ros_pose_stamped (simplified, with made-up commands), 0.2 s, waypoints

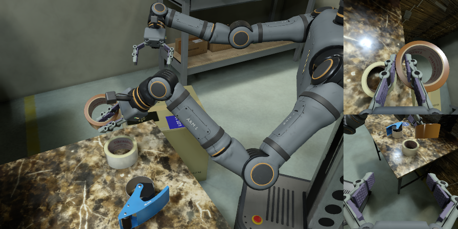R 629 99 179, -19 84 -51, 97 24 4, 106. L 658 398 133, 76 12 -64, 54 -67 51, 18. Camera 267 949 651, 26 -76 -60, -95 -32 0
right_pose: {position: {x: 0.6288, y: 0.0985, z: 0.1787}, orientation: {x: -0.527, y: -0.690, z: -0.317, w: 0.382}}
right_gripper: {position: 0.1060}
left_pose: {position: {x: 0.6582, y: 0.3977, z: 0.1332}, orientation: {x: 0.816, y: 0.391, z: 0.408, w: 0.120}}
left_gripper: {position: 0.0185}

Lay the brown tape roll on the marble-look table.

right_pose: {position: {x: 0.6293, y: 0.0983, z: 0.1788}, orientation: {x: -0.526, y: -0.688, z: -0.318, w: 0.384}}
left_pose: {position: {x: 0.6833, y: 0.4657, z: 0.1096}, orientation: {x: 0.843, y: 0.334, z: 0.421, w: 0.006}}
left_gripper: {position: 0.0005}
